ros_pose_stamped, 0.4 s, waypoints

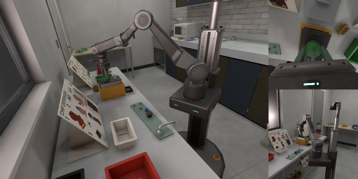R 316 -593 174, 0 0 -100, -19 -98 0, 52. Base. Camera 923 271 564, -65 -61 -45, -65 75 -9
pose: {position: {x: 0.3164, y: -0.5928, z: 0.1735}, orientation: {x: 0.996, y: -0.094, z: -0.001, w: 0.000}}
gripper: {position: 0.0516}
base: {forward: 0.0000, left: 0.0000, turn_left: 0.000}

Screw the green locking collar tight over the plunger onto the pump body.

pose: {position: {x: 0.3162, y: -0.5928, z: 0.1726}, orientation: {x: 0.853, y: -0.522, z: -0.001, w: -0.001}}
gripper: {position: 0.0416}
base: {forward: 0.0001, left: 0.0002, turn_left: 0.000}
